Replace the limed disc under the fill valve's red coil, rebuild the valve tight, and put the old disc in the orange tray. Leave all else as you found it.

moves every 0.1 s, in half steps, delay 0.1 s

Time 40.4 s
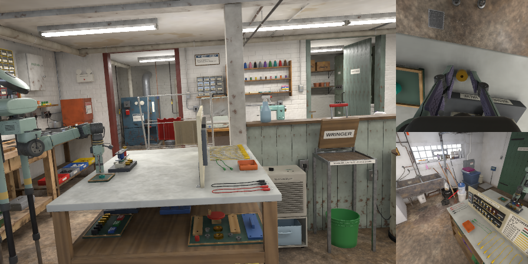C507 R346603706500600500486500599036e298552781

R500472500
R500456500
R500446500
R500440500e491450493
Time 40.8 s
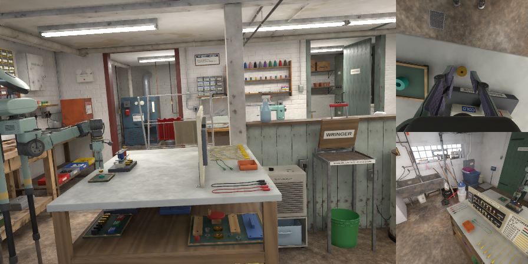C507 R346596706500600500486500599036e298549781

R500440500500502500500e487440492
R502438502500508500500
R507438509500518500500
R524446525500544500500
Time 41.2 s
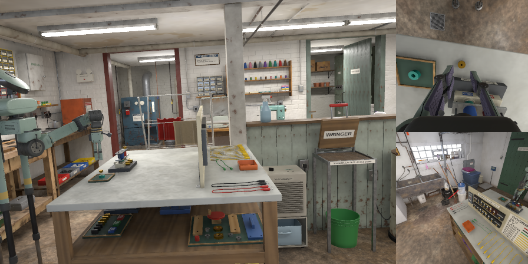C507 R346583706500600500491500600036e296539779

R538456543500572500500e494488499
R555466559500588500500e494492501
R562470568500592500500e494486499
R566472572500594500500e503494495
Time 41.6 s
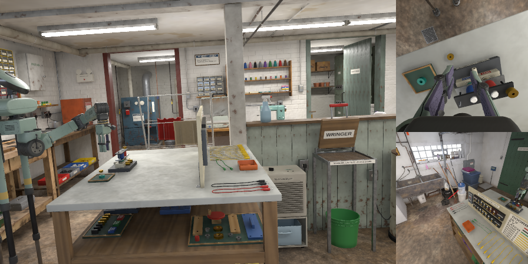C507 R355573716500600500543500591036e295537779

R569472573502594500500e505490491
R569472573502596500500e510490486
R564476570502594498500e516498486
R550492554500584498500e511498490
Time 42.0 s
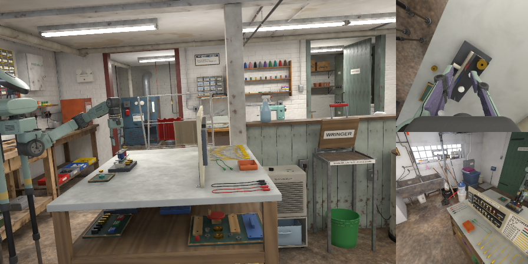C507 R369567732499600500591501542036e296535777

R538508539500572498500e505494493
R523520523502546498500e500500500
R510526511
R502518502502504500500
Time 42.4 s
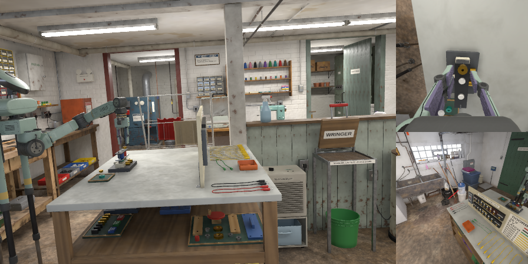C507 R376569739500600500600500500036e298535776

hold
hold
hold
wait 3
R500510500
